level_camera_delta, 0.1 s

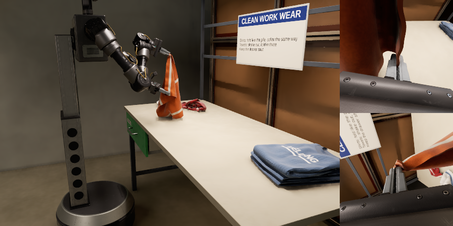R -14 57 1855, 85 41 32, -39 91 -15, 3. L -17 318 1813, 91 40 -12, -14 2 -99, 3. Base. Camera 1340, 0 24 97, 100 1 0

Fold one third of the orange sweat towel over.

R508495495501500498497 L466479519508508498497 B500500500
